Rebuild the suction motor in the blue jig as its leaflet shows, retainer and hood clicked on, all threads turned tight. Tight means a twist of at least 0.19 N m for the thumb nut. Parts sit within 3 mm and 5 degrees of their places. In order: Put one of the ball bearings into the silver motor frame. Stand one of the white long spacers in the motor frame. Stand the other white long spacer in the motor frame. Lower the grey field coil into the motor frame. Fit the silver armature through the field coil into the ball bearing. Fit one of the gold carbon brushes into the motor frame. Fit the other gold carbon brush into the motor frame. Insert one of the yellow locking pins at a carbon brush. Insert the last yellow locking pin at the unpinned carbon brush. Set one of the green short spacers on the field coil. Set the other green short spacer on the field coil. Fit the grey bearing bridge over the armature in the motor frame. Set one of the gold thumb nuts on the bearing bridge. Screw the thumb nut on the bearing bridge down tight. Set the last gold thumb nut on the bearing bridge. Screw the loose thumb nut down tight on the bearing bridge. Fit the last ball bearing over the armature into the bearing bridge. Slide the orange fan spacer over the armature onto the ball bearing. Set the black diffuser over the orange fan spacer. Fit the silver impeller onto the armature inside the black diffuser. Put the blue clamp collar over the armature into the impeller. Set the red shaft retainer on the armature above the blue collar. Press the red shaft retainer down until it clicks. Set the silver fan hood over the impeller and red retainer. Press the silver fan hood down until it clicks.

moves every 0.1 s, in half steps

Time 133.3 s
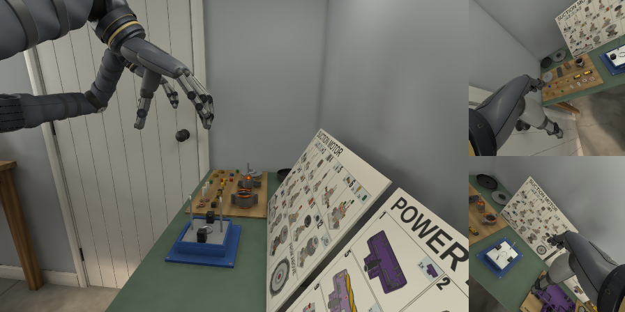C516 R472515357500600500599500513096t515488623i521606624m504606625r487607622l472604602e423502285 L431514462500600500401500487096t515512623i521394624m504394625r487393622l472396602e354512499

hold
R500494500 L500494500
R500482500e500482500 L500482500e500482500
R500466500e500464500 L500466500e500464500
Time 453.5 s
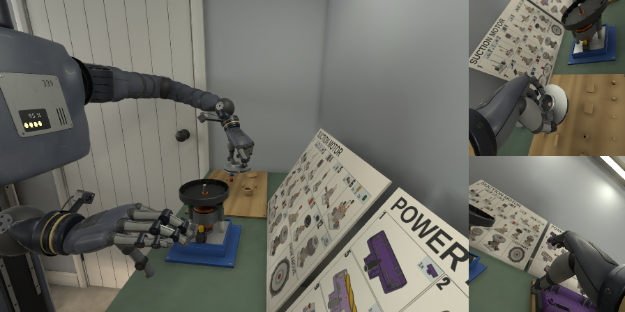C516 R472563331577564502564424489096t515488623i521606624m504606625r487607622l472604602e346569305 L500565442501600501448500586025t516480607i517427607m506455563r490458556l478459551e425499506

L468464398499534502500
L468464398500534500500
L468464398500532500500e551492477
L468462398499532502500e559488470
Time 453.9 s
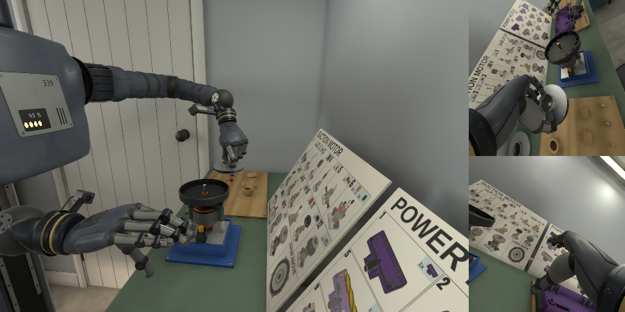C516 R472562331577564502564424489096t515488623i521606624m504606625r487607622l472604602e346568305 L494558420501600501471499596025t516480607i517427607m506455563r490458556l478459551e434498502

L468462398499530502500e563486466
L468464398500528500500
L468464398500528500500
L468466398499526502500
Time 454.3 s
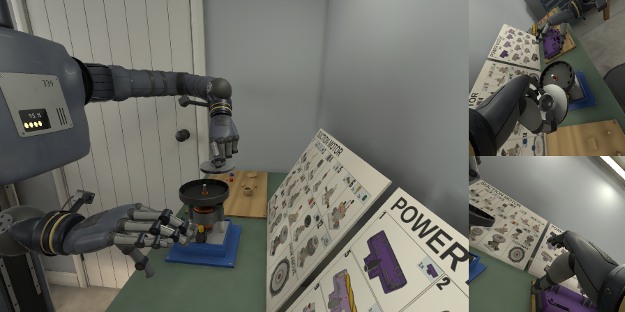C516 R472563331577564502564424489096t515488623i521606624m504606625r487607622l472604602e346569305 L487550399501600501492499600025t516480607i517427607m506455563r490458556l478459551e448495493

L468476398499522502500
L469492404500518500500e564492436
L478512431500514500500e544498453
L487526462497508500500e525506469
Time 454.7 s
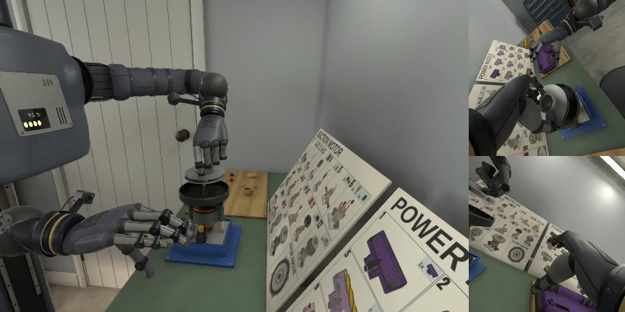C516 R472563331577564502564424489096t515488623i521606624m504606625r487607622l472604602e345568306 L481550381500600501504499600025t516480607i517427607m506455563r490458556l478459551e460494481

L494524485497504500500
hold
hold
hold
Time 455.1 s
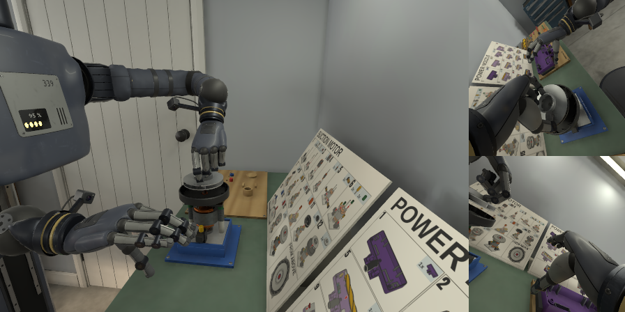C516 R472563331577564502564424489096t515488623i521606624m504606625r487607622l472604602e346569305 L481552380500600500505500600025t516480607i517427607m506455563r490458556l478459551e462495479

L502506501
L503512502
L500514503
L499512502
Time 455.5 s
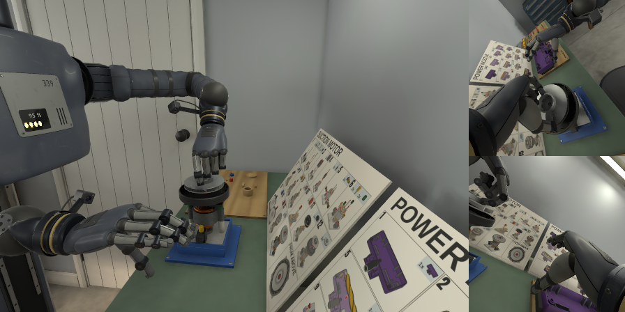C516 R472563331577564502564424489096t515488623i521606624m504606625r487607622l472604602e346569305 L481554381500600500505500600025t516480607i517427607m506455563r490458556l478459551e461496480

hold
hold
hold
L500510500
L500520500
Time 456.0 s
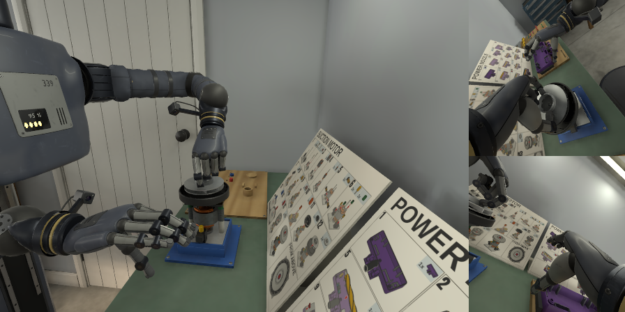C516 R472563331577564502564424489096t515488623i521606624m504606625r487607622l472604602e346569305 L481556381500600500505500600025t516480607i517427607m506455563r490458556l478459551e461497480

L500522500
L500514500
L500508500
hold
